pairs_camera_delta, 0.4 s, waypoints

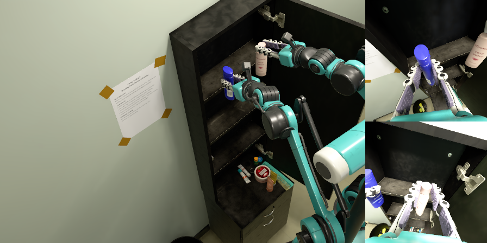R 293 -271 1461, -56 -33 76, 75 -58 31, 26. L 169 -148 1459, -33 -29 90, 88 -44 18, 27. Camera 2102, -13 -59 -80

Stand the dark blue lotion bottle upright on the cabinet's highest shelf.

R: position x=-1 y=-6 z=-8 grip=-9 | L: position x=-1 y=-6 z=-9 grip=-8
